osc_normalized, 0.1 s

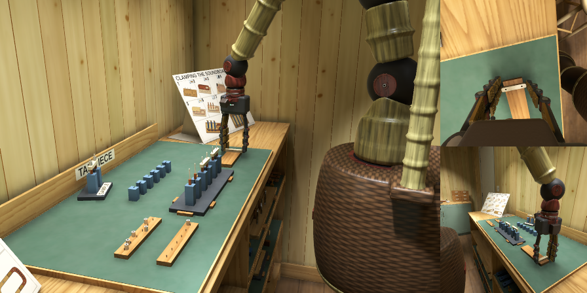R 529 -178 48, 0 0 -100, -100 1 0, 60. Camera 16 1031 444, 41 -87 -29, -90 -43 0

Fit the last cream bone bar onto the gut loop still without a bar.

[0.001, 0.002, 0.047, 0.000, 0.000, 0.000, 0.24]
